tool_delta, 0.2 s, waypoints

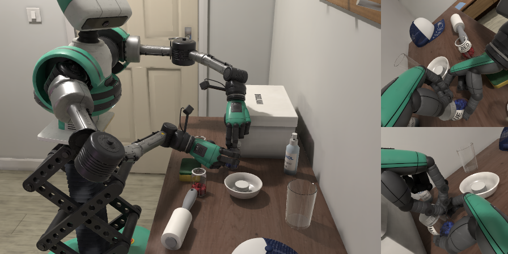R 129 593 1078, 76 46 46, 52 -1 -85, 40, tips 16 20 124, 24 75 126, 7 76 124, -10 43 56, -22 41 51. L 127 548 1070, 0 100 -1, 3 1 100, 0, tips 26 -49 119, 23 -56 125, 6 -56 123, -11 -43 55, -22 -43 50. Camera 639, 0 41 91, 100 1 0

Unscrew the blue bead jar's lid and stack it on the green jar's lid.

R500500500500500500485t504542483i497478494m498479493r500500500l501499501 L500500500500500500500t492497499i499509497m500506498r500500500l501501500
